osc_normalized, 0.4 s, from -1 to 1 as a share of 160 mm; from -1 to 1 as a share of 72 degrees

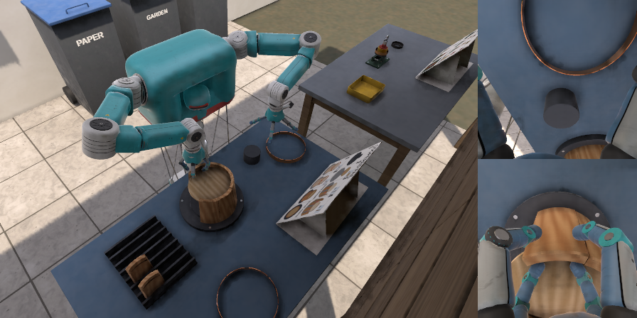R 321 -200 152, -4 -1 -100, 69 72 -3, 49, tips 0 -31 123, 31 0 123, 0 31 123, -31 0 122. L 354 217 125, 1 0 -100, 82 57 1, 126, tips 0 105 99, 104 0 100, 0 -104 100, -104 0 100. Base. Camera 972 -570 1067, -48 44 -76, 67 74 1

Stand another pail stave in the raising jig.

[0.021, -0.035, 0.147, 0.000, 0.000, 0.000, 0.21, 0.000, 0.000, 0.000, 0.000, 0.000, 0.000, 0.000, 0.000, 0.000, 0.000, 0.000, 0.000, 0.000, 0.000, 0.000, 0.000, 0.000, 0.000, -1.00, 0.000, 0.000, 0.000, 0.000, 0.000, 0.000, 0.000, 0.000, 0.000, 0.000, 0.000, 0.000, 0.000, 0.000, 0.000]
